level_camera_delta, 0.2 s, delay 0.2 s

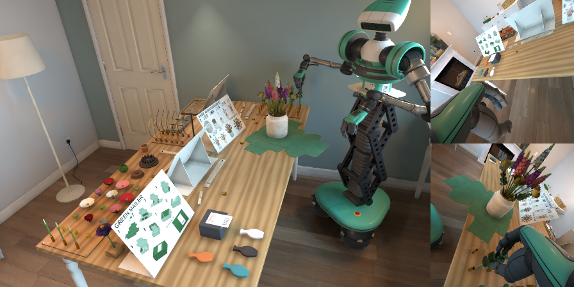R 598 922 2397, 0 100 0, -69 0 -72, 19, tips 15 30 124, 24 63 125, 6 64 125, -10 42 56, -22 41 51. L 618 827 1429, 0 100 0, 95 0 32, 28, tips 15 -25 124, 24 -68 126, 6 -69 125, -10 -40 66, -21 -39 60. Base. Camera 1152, -4 50 87, 100 9 0

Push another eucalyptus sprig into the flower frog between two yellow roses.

R500470447501496494485t502519494i499490497m500492497r499501499l500501499 L500500500500500500500t500500500i500500500m500500500r500499500l500500500
